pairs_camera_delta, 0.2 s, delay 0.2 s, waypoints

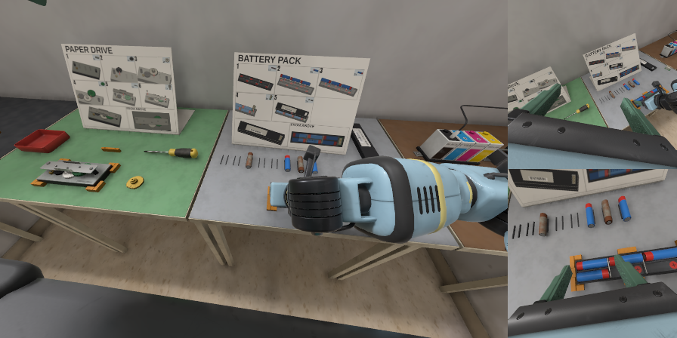R 94 59 452, 4 5 100, 100 3 -4, 78. L -208 -174 124, 36 -27 89, 72 68 -9, 110. Base. Camera 431, 0 -66 -75

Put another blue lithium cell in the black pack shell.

R: position x=+36 y=-48 z=+9 rotation rx=+0.7 ry=-18.3 rz=-20.0 grip=+8 | L: position x=+0 y=+0 z=+0 | base forward=+0 left=+0 turn_left=+0.0
